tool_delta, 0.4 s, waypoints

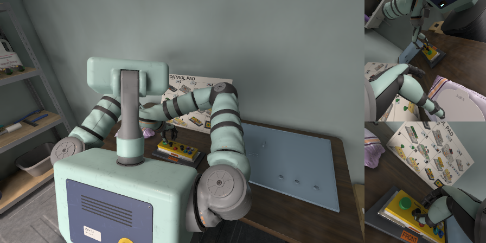R -104 507 681, 2 100 2, 65 -3 76, 24, tips 13 21 104, 17 57 105, 4 57 105. L -285 464 864, 0 100 0, -88 0 47, 81, tips 13 10 103, 18 -89 104, 3 -90 105. Base. Camera 1342, -5 52 85, 100 9 0

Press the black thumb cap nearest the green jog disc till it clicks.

R500499499501500500490t500506500i501495500m500495500 L500500500 B500500500
